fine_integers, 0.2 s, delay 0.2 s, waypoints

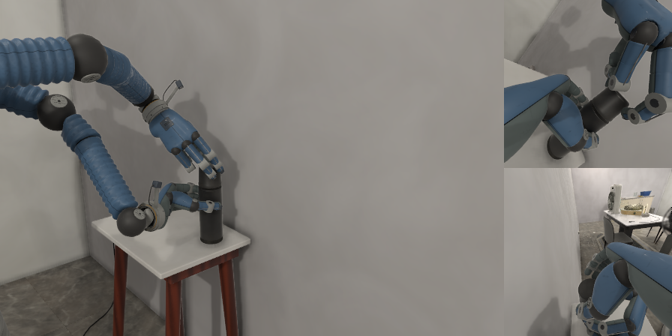R 839 -9 947, 57 -6 -82, -12 -99 0, 86, tips 26 19 198, 42 131 200, 11 131 199, -19 65 107. L 837 -8 825, 98 -6 -21, -6 -100 -2, 68, tips 26 -25 198, 37 -118 200, 7 -120 200, -21 -118 194. Camera 286 -1390 1441, 43 84 -32, 89 -45 1
83911,-875,94719,29594,-1735,9413,8639,2620,1861,19786,4198,13094,20008,1097,13087,19920,-1855,6494,10672,83750,-809,82493,24290,-946,19538,6833,2583,-2496,19758,3727,-11825,19968,718,-12013,19970,-2118,-11811,19369

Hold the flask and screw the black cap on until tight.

79891,-1308,102637,29597,-1758,9357,8777,2644,1852,19782,4195,13118,20008,1185,13190,20006,-1854,6494,10684,83703,-925,82519,24208,-841,19488,9503,2599,-1204,19760,3724,-13733,19976,714,-13615,19975,-2123,-13647,19371
